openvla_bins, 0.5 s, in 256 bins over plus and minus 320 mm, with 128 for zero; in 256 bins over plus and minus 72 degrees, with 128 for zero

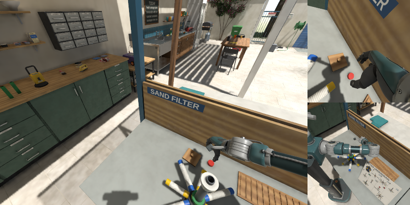R 314 268 657, -1 80 60, 3 -60 80, 68, tips 15 5 124, 24 88 125, 6 88 125, -10 40 66, -21 39 60. Base. Camera 770, 0 -79 -61

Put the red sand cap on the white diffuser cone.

140 154 151 128 146 142 181 128 128 128 128 128 128 128 128 128 128 128 128 128 128 128 128 128 128
